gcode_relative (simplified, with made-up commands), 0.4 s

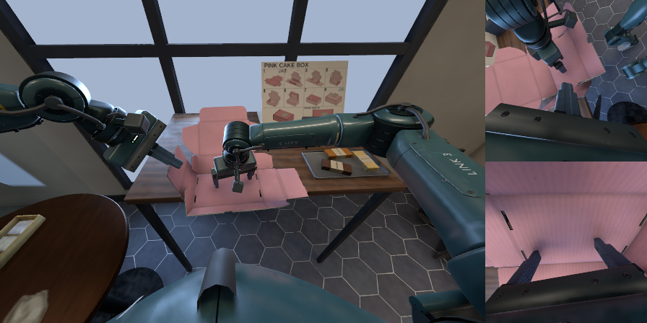R 472 -16 857, 27 6 -96, -22 98 0, 103. L 412 119 1002, 18 -52 -83, -69 54 -49, 0. Base. Head -6 42. Camera 111 -9 1262, 74 -8 -67, -11 -99 0

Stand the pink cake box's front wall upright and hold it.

T1 G91 G1 X0.0 Y0.0 Z0.0 A0.0 B0.0 C0.0 S103.6
T2 G91 G1 X-46.3 Y-23.6 Z-35.0 A-2.5 B21.8 C20.0 S44.1
